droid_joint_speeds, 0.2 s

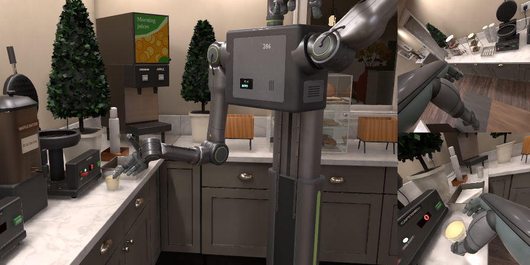R joints 0 2 106 -57 -100 138, 467 -484 75, 52 -53 -67, -71 -71 0, 87, tips 18 4 148, 25 108 149, 5 109 149, -15 109 145, -33 111 128. L joints 22 136 124 119 -54 37, 442 407 661, 0 0 -100, -100 0 0, 114, tips 18 13 147, 25 -124 148, 5 -124 149, -15 -125 145, -33 -123 122. Torso joints 916. Camera 1162 956 547, -61 -77 -19, -79 62 0

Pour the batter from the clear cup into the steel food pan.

[0.07, 0.12, -0.27, 0.13, 0.08, 0.20, 0.24, 0.000, 0.000, 0.000, 0.000, 0.000, 0.000, 0.000, 0.000, 0.000, 0.000, 0.000, 0.000, 0.000, 0.000, 0.000, 0.01, -0.01, 0.00, -0.01, -0.01, 0.01, 0.00, 0.000, 0.000, 0.000, 0.000, 0.000, 0.000, 0.000, 0.000, 0.000, 0.000, 0.000, 0.000, 0.000, 0.000, 0.000, 0.000]
